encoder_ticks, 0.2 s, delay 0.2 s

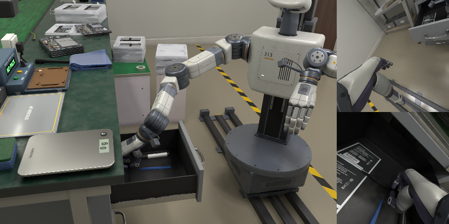R joints 73 28 -80 48 -141 70 -102, 758 -351 464, 3 -3 -100, 67 -74 5, 0, tips 17 35 106, 19 55 109, 6 44 68, -10 42 60, -21 40 55. L joints 98 50 -79 132 68 -93 79, 461 148 685, 0 0 -100, -100 0 0, 96, tips 15 12 123, 21 -106 124, 4 -106 125, -13 -107 122, -28 -104 102. Torso joints 288. Base. Camera 1487 265 1236, -75 -45 -48, -52 85 1
2882,2367,1141,2599,438,2841,883,0,17,35,106,19,55,109,6,44,68,-10,42,60,-21,40,55,3160,2617,1150,3545,2826,985,2949,96,15,12,123,21,-106,124,4,-106,125,-13,-107,122,-28,-104,102,288,0,0,2048

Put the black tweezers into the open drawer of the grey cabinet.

2882,2367,1141,2599,438,2841,883,15,17,25,106,17,66,107,6,44,70,-10,40,64,-21,39,58,3160,2617,1150,3545,2826,985,2949,96,15,12,123,21,-106,124,4,-106,125,-13,-107,122,-28,-104,102,288,0,0,2048
